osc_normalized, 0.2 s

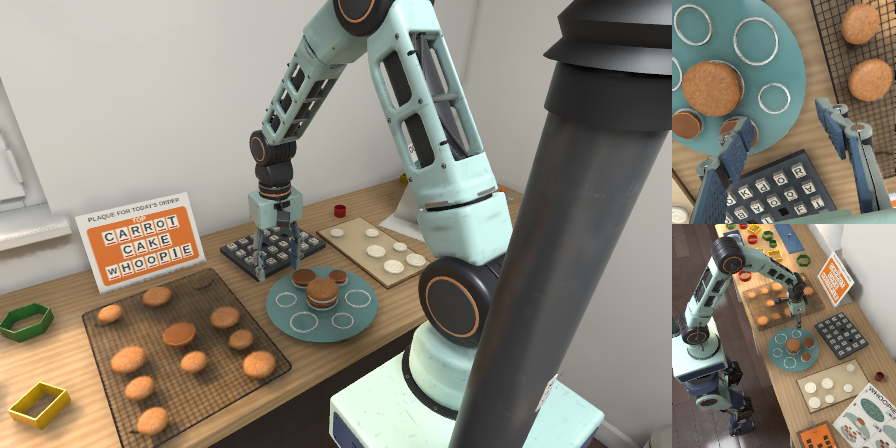R 482 27 119, 1 0 -100, 6 100 0, 72. Base. Camera -157 360 647, 69 -53 -50, -59 -80 3

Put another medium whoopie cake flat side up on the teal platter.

[0.016, 0.279, 0.001, -0.008, -0.003, 0.139, -0.14, 0.000, 0.000, 0.000]
